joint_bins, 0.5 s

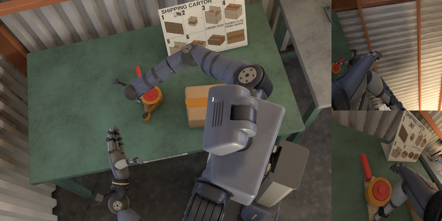R joints 61 24 -91 66 46 -97 146, 567 -253 108, 5 0 -100, -11 -99 -1, 96, tips 15 -29 113, 21 122 114, 4 123 114, -13 124 111, -28 118 92. L joints 4 42 -13 124 141 -39 33, 396 100 520, -34 -80 50, -89 45 11, 96, tips 15 36 106, 22 -130 107, 4 -130 108, -12 -131 104, -31 -125 83. Torso joints 852. Base. Camera 5 324 1674, 25 -30 -92, -91 -39 -12

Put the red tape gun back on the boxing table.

146 146 127 168 132 111 116 255 128 128 128 128 128 128 128 128 128 128 128 128 128 128 128 128 128 128 127 128 128 128 255 128 128 128 128 128 128 128 128 128 128 128 128 128 128 128 128 128 128 128
